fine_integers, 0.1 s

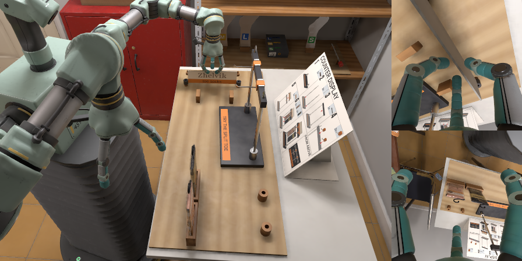R 363 -180 1219, 0 0 -100, 0 100 0, 142, tips 0 -82 147, 71 41 147, -71 41 147. L 337 585 907, 0 0 -100, -26 97 0, 30, tips 0 23 147, 19 -11 147, -20 -11 146. Base. Camera 656 -520 1730, -24 64 -73, 94 33 -2
36348,-18046,121932,0,-31393,26,14210,0,-8184,14667,7071,4082,14673,-7072,4081,14673,33721,58549,90746,-4131,31133,-8,2956,0,2315,14666,1933,-1117,14689,-1988,-1129,14639,0,0,0

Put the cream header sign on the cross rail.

36342,-18045,121937,2,-31388,10,14210,0,-8180,14669,7067,4080,14675,-7068,4078,14675,33811,58547,88064,-4268,31126,-22,2991,0,2326,14672,1964,-1126,14700,-1946,-1107,14712,-1,4,-2
